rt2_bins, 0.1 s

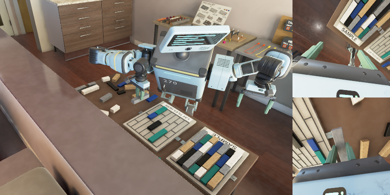R 368 -172 88, -1 0 -100, -46 -89 0, 28. L 453 411 260, 0 0 -100, 0 -100 0, 110. Base. Camera 1373 210 842, -77 -26 -58, -36 93 6

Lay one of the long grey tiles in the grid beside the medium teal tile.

0 128 145 127 127 128 130 206 128 128 128 128 128 128 0 128 128 128
